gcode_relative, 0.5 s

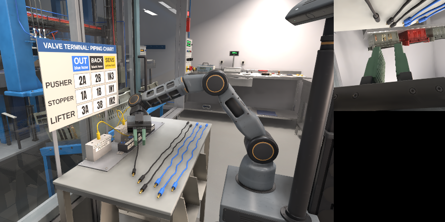R 495 205 93, -40 71 -57, -87 -49 0, 19. Base. Camera 139 861 408, 34 -90 -26, -93 -36 1

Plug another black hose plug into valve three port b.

G91 G1 X9.8 Y11.9 Z-17.0 A2.4 B1.7 C-2.2 S19.5
